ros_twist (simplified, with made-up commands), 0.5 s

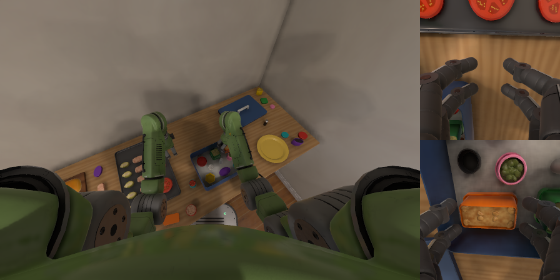R 484 -113 78, 4 -11 -99, -45 88 -11, 78, tips 19 -47 146, 18 47 147, -18 47 147, -18 -47 147. L 427 217 123, 0 -1 -100, 89 46 0, 30, tips 19 23 146, 18 -23 147, -18 -23 147, -18 23 147. Base. Head 0 60. Camera 99 1 817, 49 0 -87, 0 -100 0

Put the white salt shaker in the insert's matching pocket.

right_twist: {linear: {x: -0.021, y: -0.143, z: 0.071}, angular: {x: 0.02, y: 0.00, z: 0.00}}
right_gripper: {position: 0.068}
right_thumb: {thumb_x: 0.000, thumb_y: 0.006, thumb_z: 0.000}
right_index: {index_x: 0.000, index_y: -0.009, index_z: 0.000}
right_middle: {middle_x: 0.000, middle_y: -0.008, middle_z: 0.000}
right_ring: {ring_x: 0.000, ring_y: 0.008, ring_z: 0.000}
left_twist: {linear: {x: -0.002, y: -0.030, z: -0.001}, angular: {x: 0.00, y: 0.00, z: -0.02}}
left_gripper: {position: 0.030}
left_thumb: {thumb_x: 0.000, thumb_y: 0.000, thumb_z: 0.000}
left_index: {index_x: 0.000, index_y: 0.000, index_z: 0.000}
left_middle: {middle_x: 0.000, middle_y: 0.000, middle_z: 0.000}
left_ring: {ring_x: 0.000, ring_y: 0.000, ring_z: 0.000}
cmd_vel: {linear: {x: 0.000, y: 0.000}, angular: {z: 0.000}}
head: {pan: 0.00, tilt: 0.00}
